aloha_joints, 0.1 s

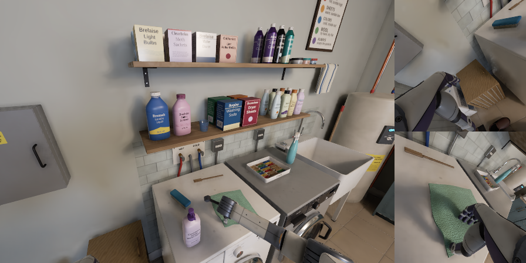R joints 20 43 -33 83 8 -75 84, 553 -443 868, 2 -3 -100, 55 -83 3, 60, tips 14 9 124, 21 84 125, 4 84 125, -13 85 122, -27 87 109. L joints 27 36 -48 122 16 -86 54, 482 137 990, 0 -1 -100, -100 3 0, 96, tips 15 12 123, 21 -106 124, 4 -106 125, -13 -107 122, -28 -104 102. Torso joints 850. Base. Head -27 23. Camera 132 -42 1597, 82 -42 -39, -45 -89 0
[0.464, 0.634, -0.839, 2.124, 0.271, -1.498, 0.949, 1.00, 0.015, 0.012, 0.123, 0.021, -0.106, 0.124, 0.004, -0.106, 0.125, -0.013, -0.107, 0.122, -0.028, -0.104, 0.102, 0.358, 0.745, -0.579, 1.457, 0.135, -1.308, 1.461, 0.63, 0.014, 0.009, 0.124, 0.021, 0.084, 0.125, 0.004, 0.084, 0.125, -0.013, 0.085, 0.122, -0.027, 0.087, 0.109, 0.850, 0.000, 0.000, 0.000, -0.471, 0.403]

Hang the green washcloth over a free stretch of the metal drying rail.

[0.466, 0.631, -0.840, 2.119, 0.271, -1.499, 0.948, 1.00, 0.015, 0.012, 0.123, 0.021, -0.106, 0.124, 0.004, -0.106, 0.125, -0.013, -0.107, 0.122, -0.028, -0.104, 0.102, 0.359, 0.737, -0.582, 1.438, 0.130, -1.296, 1.461, 0.63, 0.015, 0.009, 0.124, 0.021, 0.083, 0.125, 0.004, 0.084, 0.125, -0.013, 0.085, 0.122, -0.027, 0.087, 0.109, 0.850, 0.000, 0.000, 0.000, -0.469, 0.405]
